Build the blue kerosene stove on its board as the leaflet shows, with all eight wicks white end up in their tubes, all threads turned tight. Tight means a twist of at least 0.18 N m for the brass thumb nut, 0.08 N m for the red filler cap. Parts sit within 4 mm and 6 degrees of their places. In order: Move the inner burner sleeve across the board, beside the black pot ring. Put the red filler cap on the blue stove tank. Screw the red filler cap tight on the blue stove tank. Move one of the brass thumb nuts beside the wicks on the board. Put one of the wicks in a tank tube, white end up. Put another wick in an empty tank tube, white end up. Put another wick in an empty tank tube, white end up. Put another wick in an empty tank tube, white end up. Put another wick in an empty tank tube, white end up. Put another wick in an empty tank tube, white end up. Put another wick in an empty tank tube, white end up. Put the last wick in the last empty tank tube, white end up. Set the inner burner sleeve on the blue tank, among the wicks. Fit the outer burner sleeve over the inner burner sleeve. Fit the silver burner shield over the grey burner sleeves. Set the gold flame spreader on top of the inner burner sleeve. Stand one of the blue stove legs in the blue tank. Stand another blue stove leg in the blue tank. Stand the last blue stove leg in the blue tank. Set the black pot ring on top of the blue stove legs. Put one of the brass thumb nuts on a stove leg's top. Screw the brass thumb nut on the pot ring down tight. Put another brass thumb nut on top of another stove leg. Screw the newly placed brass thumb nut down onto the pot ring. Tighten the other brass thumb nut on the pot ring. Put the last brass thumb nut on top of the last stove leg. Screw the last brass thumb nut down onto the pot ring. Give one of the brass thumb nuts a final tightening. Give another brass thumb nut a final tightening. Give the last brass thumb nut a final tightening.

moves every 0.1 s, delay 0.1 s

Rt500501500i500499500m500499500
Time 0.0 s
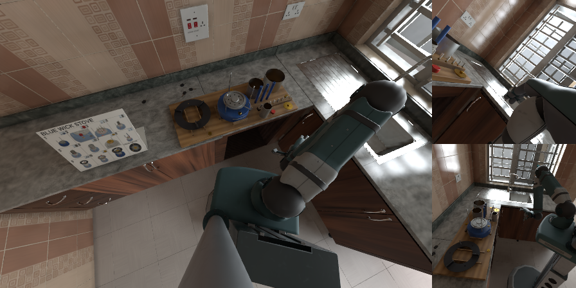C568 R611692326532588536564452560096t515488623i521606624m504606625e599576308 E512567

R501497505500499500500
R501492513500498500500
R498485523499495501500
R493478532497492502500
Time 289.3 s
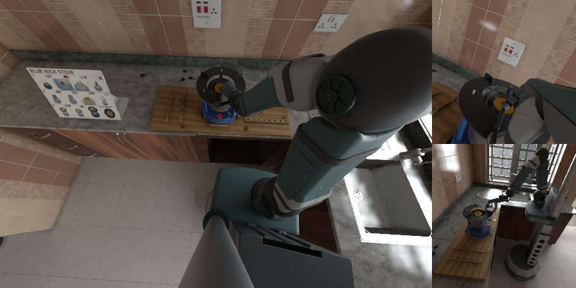C568 R503641368464589527508474596030t513516624i515577625m507545563e538531277 E512567

hold
R501500500500500500500t501518497i503481496
Rt500506499i501494499
Rt500499500i500501500
Rt499497500i499503500
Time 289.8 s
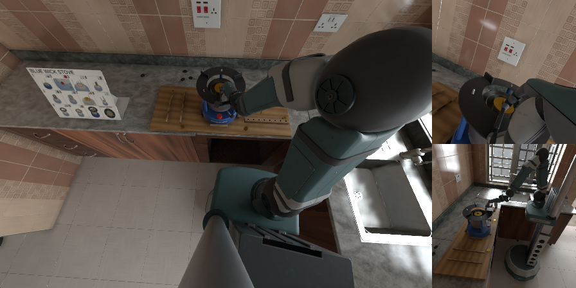C568 R503641368464589527508475596030t514516624i515577625m507545563e538531277 E512567

Rt499495500i499504500
hold
Rt500497500i500502500
hold
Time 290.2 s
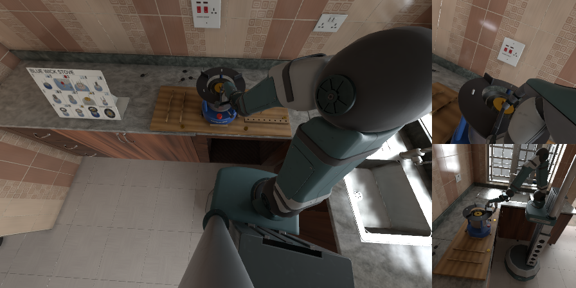C568 R503641368464589527508474596037t513511624i514581625m507545563e538531277 E512567

R500499500
R502493499
R504486497500501500500m500499503
R505482496t501500500m500499506
R504483497t501501500
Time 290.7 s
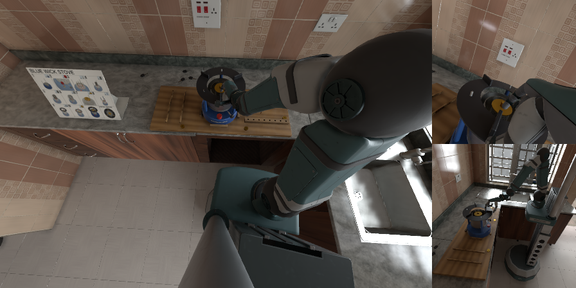C568 R504638367464589528509474596038t514510624i515582625m507545563e539530273 E512567

R502490499m500500506
R501497500m500500506
hold
hold
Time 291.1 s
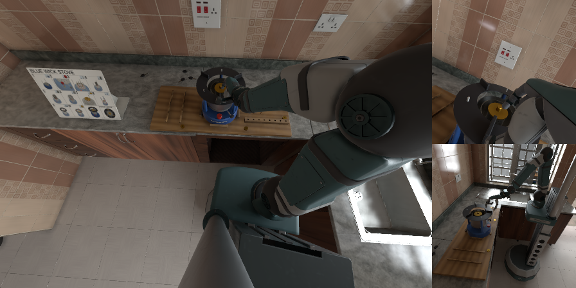C568 R505633367464589528509474596037t514511624i515582625m507544571e541529269 E512567

hold
Rt501498501i501504501
Rt501491502i501512501
Rt501483501i501519500
Rt500480499i500519498
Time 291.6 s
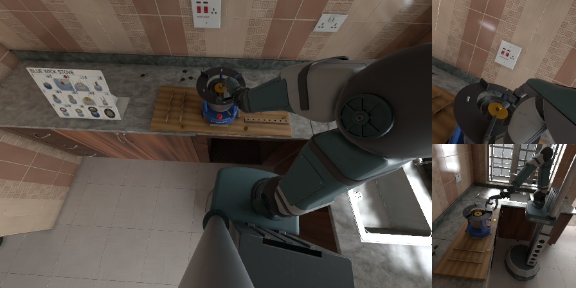C568 R505634367464589528509474596042t515508625i515587626m507544574e541529269 E512567

Rt500485497
hold
Rt500497499
hold
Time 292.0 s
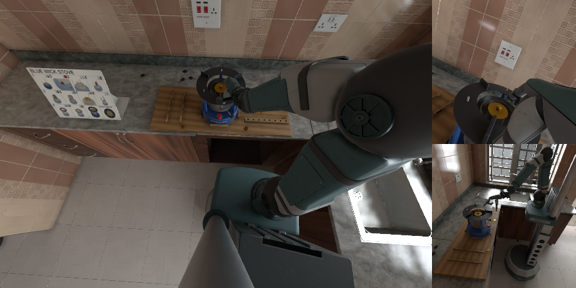C568 R505634367464589528509474596070t515488623i515604624m507544574e541529269 E512567

hold
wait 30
R508495497500502500500t500507501i500496501
R517490495500504500500t500516501i500487501
R528483491500506500500t500516499
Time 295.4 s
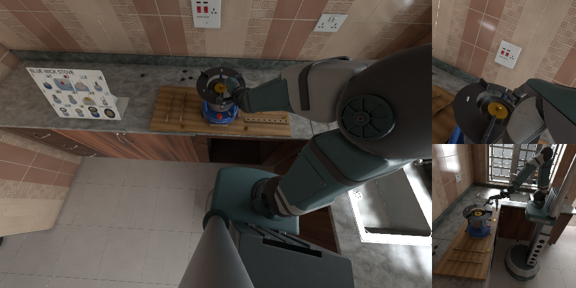C568 R508632366465589528511474596066t515491624i515600625m507544574e542528265 E512567

R536480489500508499500t500513495i500492499
R540485489499508497500t500511488i500492490
R539495491499506494500t501511484i500489483
R531511495498502491500t501510487i501490483
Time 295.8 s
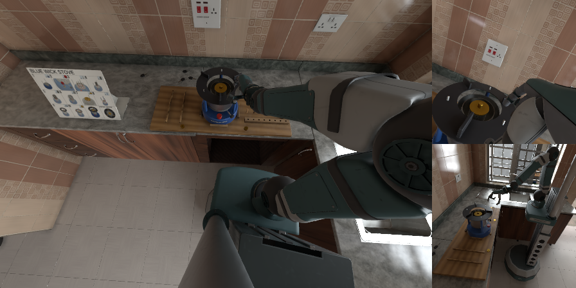C568 R520626362468590531519474595043t515508619i515588624m507544574e545527255 E512567

R523524498497498489500i501491490
R517532500497496488500i501497497
R514535501497494488500t500504499i500495499
R513536501496494488500t500504499i500498499
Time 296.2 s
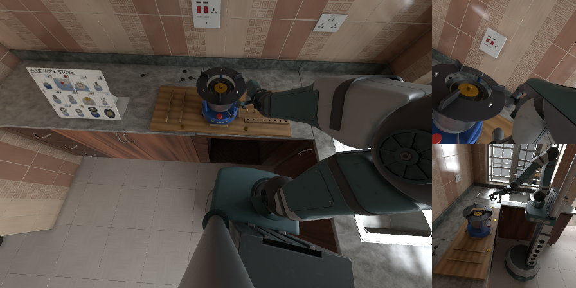C568 R530634360481594528514475596027t516518607i516575608m507544574e545528259 E512567

R513537502496493488500t500503500i500498500
R513536502497493488500t500503499i500496499m500500499
R513536501497493489500t500500501i500499501m500500501
R512536501496493489500t500502500i500496499m500500499
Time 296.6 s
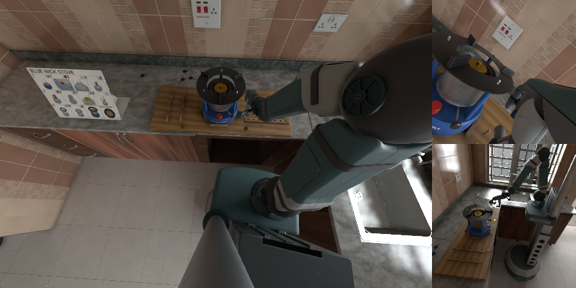C568 R536650361495598521500479598022t516522606i517572607m507544574e544530275 E512567

R512537501496492489500t501499501i500502501m500500501
R512536501496492489500
R512537500496492490500t500499500
R512538500496492490500i500501500
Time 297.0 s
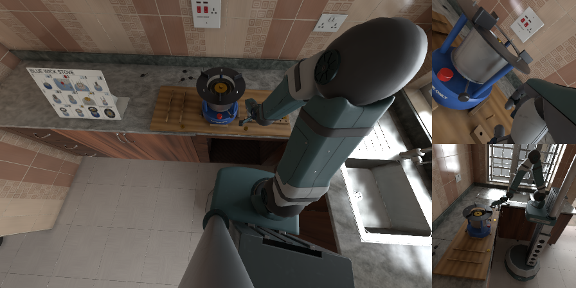C568 R541665361509598516487486598021t517522607i517572608m507544574e545536291 E512567

R511540500496492490500
R508542498497492492500
R505542496498494494500
R501534495499496496500
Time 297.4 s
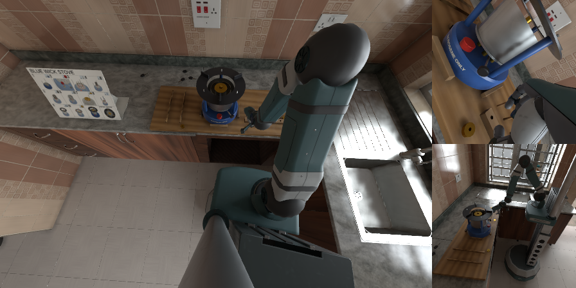C568 R546682360521597512474494596022t516522606i517573608m507544574e546546307 E512567

R499523495499498498500
R499511496
R499503498500500500500
hold
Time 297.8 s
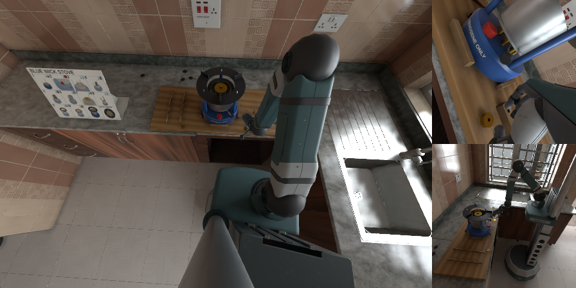C568 R546693358524597511470496595022t516522606i517573608m507544574e546555316 E512567

R500500500
R500501500
R500506501
R500512501
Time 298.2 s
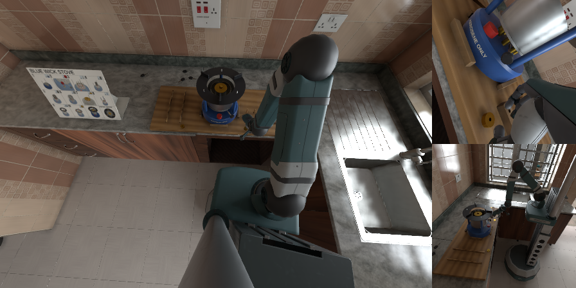C568 R546694358523597511470496595022t516522606i517573608m507544574e546556317 E512567

R500517501
R501519500
R500517500
R500513500
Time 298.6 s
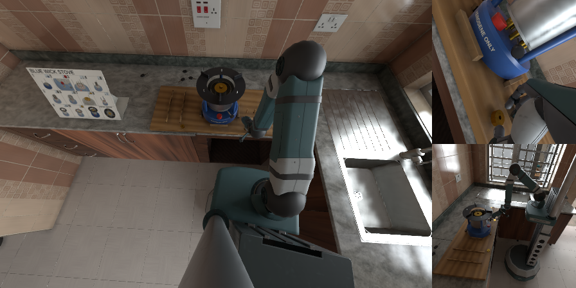C568 R546701359524597511470496595022t516522606i517573608m507544574e546561321 E512567

R500507500
hold
hold
Rt501505500i501495500
hold
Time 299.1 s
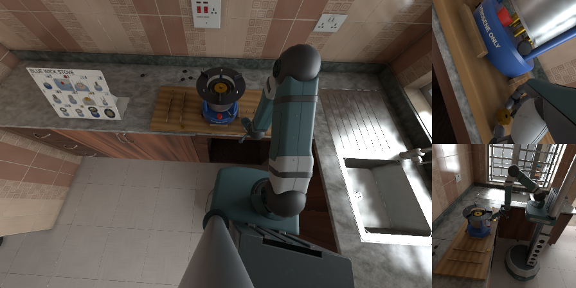C568 R546703359524597511470496595022t516522606i517573608m507544574e546564324 E512567

Ri500495500
Ri500495500
Rt500501500i500495500
Rt500501500i501495500
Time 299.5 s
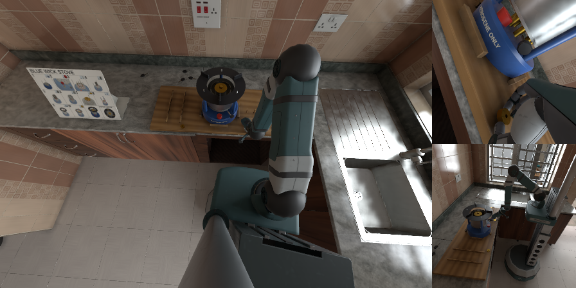C568 R546703359524597511470496595013t517527606i517566608m507544574e546564324 E512567

Rt500503500i501495500
Rt500499500i500499500
Rt500502499i500498499m500500498
Ri500498498m500500497
R500499500t500504499i500497499
